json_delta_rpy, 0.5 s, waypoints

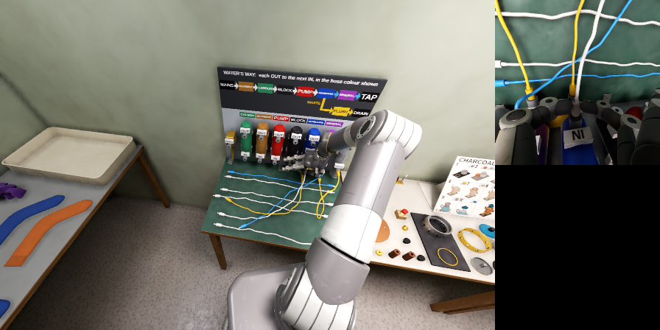R 668 -265 876, 25 13 -96, 32 92 21, 11, tips 0 -20 157, 30 126 156, 0 14 161, -30 127 155. Base. Head -8 48. Camera 19 145 1711, 66 -9 -74, -14 -99 0

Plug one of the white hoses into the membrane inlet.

{"arm": {"position": {"x": -7.2, "y": 2.0, "z": -5.7}, "rotation": {"roll": -1.8, "pitch": -6.8, "yaw": -0.4}, "grip": 0.15, "thumb": {"thumb_x": 0.0, "thumb_y": -3.8, "thumb_z": 0.6}, "index": {"index_x": 0.0, "index_y": -0.9, "index_z": 0.2}, "middle": {"middle_x": 0.0, "middle_y": 7.6, "middle_z": -1.0}, "ring": {"ring_x": 0.0, "ring_y": -2.2, "ring_z": 1.1}}}
